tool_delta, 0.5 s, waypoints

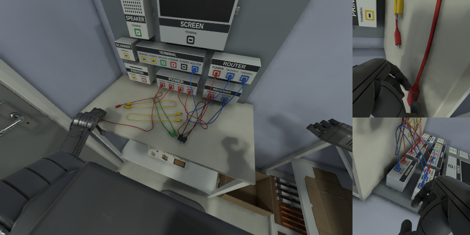R 495 340 221, 39 42 82, -90 0 43, 13, tips 15 22 90, 15 57 91, 6 36 62, -8 34 55, -18 33 50. L -447 542 411, -61 77 19, -30 0 -95, 11, tips 15 -23 90, 14 -56 92, 6 -36 62, -8 -34 56, -18 -33 50. Base. Head 21 52. Camera 1396, 0 79 61, 100 0 0

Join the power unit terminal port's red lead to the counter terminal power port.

R500500501500500500501t500500500m500500500r500500500l500500500 L502500502500500500493t499495500i500505500m500499500r500500499l499500499 B500500500
